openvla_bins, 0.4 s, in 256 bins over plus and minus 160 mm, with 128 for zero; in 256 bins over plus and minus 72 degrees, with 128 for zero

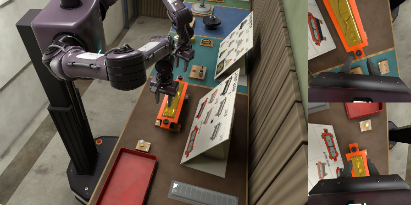R 41 -1 1048, 0 69 72, -92 -28 27, 44. L 142 -184 1268, -1 70 72, -76 -47 45, 44. Base. Camera 950, 0 -70 -72

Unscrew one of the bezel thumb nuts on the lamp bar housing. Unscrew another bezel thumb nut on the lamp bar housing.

137 153 129 128 179 180 103 128 128 128 128 128 128 102 128 128 128
